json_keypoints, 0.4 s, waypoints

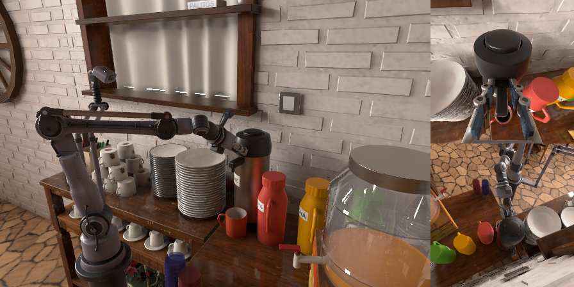R 486 74 1182, 69 45 -57, 55 -84 0, 30. Camera 144 -800 1541, 26 90 -34, 96 -29 -1
{"arm": {"points": [403.7, 19.8, 1250.7, 472.4, 94.6, 1182.3, 499.6, 53.1, 1182.1]}}

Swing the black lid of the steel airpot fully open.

{"arm": {"points": [414.9, 27.6, 1295.2, 484.9, 100.8, 1226.9, 509.8, 62.8, 1226.8]}}
